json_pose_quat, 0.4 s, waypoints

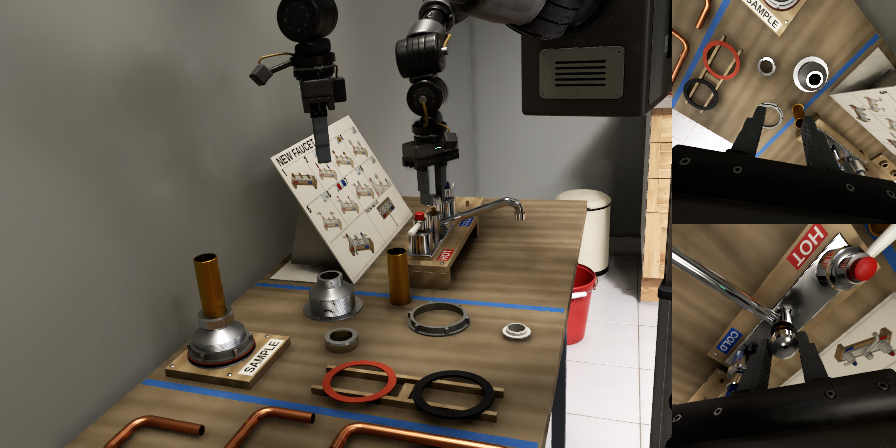R 394 -11 139, 0 0 -100, 37 93 0, 31. L 400 330 319, 0 0 -100, 64 -76 0, 42. Base. Camera -238 1139 553, 58 -75 -33, -81 -58 -10
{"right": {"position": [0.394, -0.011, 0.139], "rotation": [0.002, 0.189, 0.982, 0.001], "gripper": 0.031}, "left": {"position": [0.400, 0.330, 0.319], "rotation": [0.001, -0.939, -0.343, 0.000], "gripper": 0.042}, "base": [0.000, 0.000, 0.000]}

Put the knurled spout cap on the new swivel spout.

{"right": {"position": [0.394, -0.012, 0.122], "gripper": 0.000}, "left": {"position": [0.401, 0.330, 0.318]}}
